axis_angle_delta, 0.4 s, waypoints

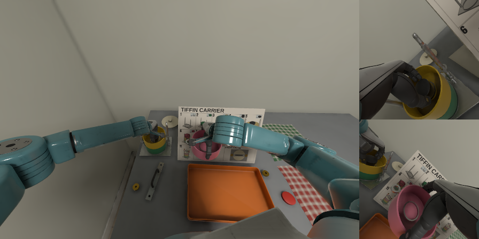R 391 -204 210, 0 0 -100, 95 -31 0, 96, tips 16 -22 117, 22 113 120, 4 111 124. L 571 7 104, 3 0 -100, -97 26 -3, 53, tips 15 -14 125, 21 -79 125, 4 -85 126. Base. Head -15 44. Camera 133 -21 631, 69 -19 -70, -26 -97 0

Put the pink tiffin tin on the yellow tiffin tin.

right position: 0.0 0.0 0.0; thumb: -0.2 0.2 0.0; index: -0.2 -1.3 0.4; middle: 0.1 -1.0 0.1
left position: 0.0 0.0 1.3; rotation: -0.35 0.91 -0.21 0.1; gripper: 5.1; thumb: 0.0 0.0 0.0; index: 0.0 0.0 0.0; middle: 0.0 0.4 0.0
base: 0.0 0.0 0.0
